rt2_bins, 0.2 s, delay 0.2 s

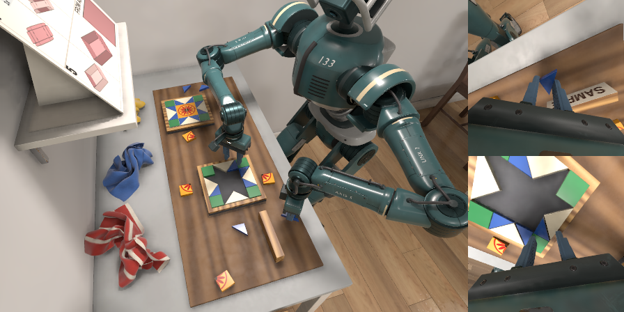R 396 24 66, 0 0 -100, 58 -81 0, 39. L 317 284 50, 0 0 -100, 72 69 0, 27. Base. Camera 652 602 842, -26 -58 -77, -91 42 -1

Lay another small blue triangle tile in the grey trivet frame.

0 129 92 128 128 128 129 162 149 96 129 128 128 120 215 128 128 128
